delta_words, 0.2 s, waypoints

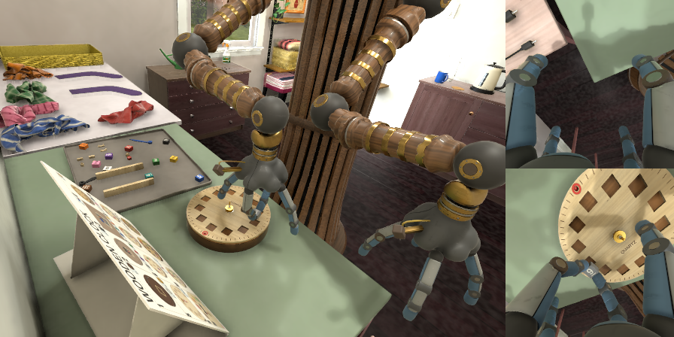R 63 520 591, 0 100 1, 51 -1 86, 18, tips 0 -16 179, 115 0 177, 0 21 179, -116 0 176. L 412 497 406, 0 100 0, -87 0 50, 195, tips 0 110 179, 110 0 179, 0 -110 179, -110 0 179. Base. Camera 603, 6 54 84, 99 -10 0

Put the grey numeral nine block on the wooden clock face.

R right 1 down 1 near 1 tipnear 1 ccw 1 close 14t500508496i501500500m500488494r500500500 L left 1 away 1 tipaway 0 B500500500
